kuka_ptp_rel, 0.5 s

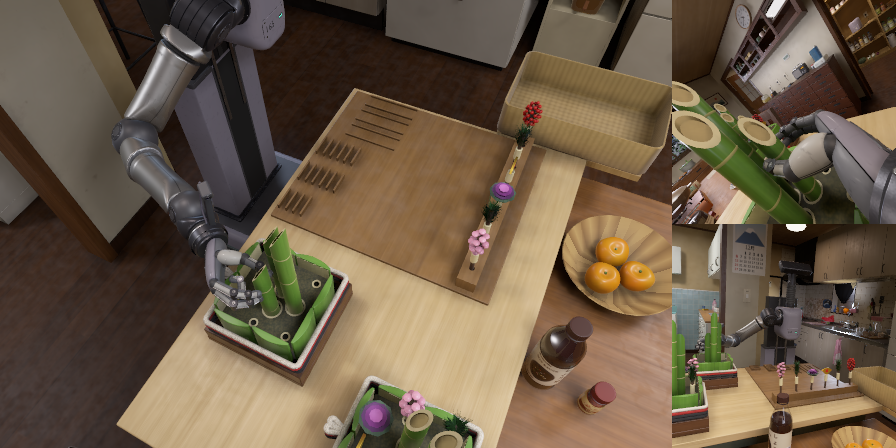R joints 150 135 48 103 29 18 -66, 441 -573 164, 99 14 -1, 14 -99 -1, 26, tips 12 19 105, 20 58 106, 5 58 105, -9 36 47. Torso joints 692. Base. Camera 733 -823 851, -29 48 -83, 89 46 -4

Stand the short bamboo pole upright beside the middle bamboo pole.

PTP_REL {A1 -5.24, A2 -0.43, A3 3.34, A4 0.27, A5 2.98, A6 -2.08, A7 -0.03}
GRIP(29.2)
SET_middle({middle_x -0.1, middle_y -1.2, middle_z 0.0})
SET_ring({ring_x -0.5, ring_y -0.6, ring_z 4.0})
